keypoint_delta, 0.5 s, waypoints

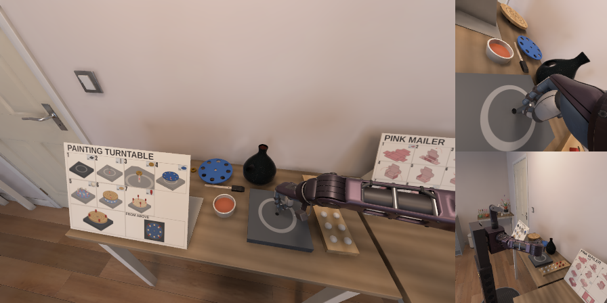R 178 470 302, 0 100 1, -52 0 86, 3, tips 13 30 104, 20 44 105, 5 47 105, -8 34 48, -18 34 43. Base. Camera 549, 0 62 78, 100 0 0

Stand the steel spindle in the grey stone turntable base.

R498508498498500503502500495t502511496i498494498m500495497r499502498l500501499
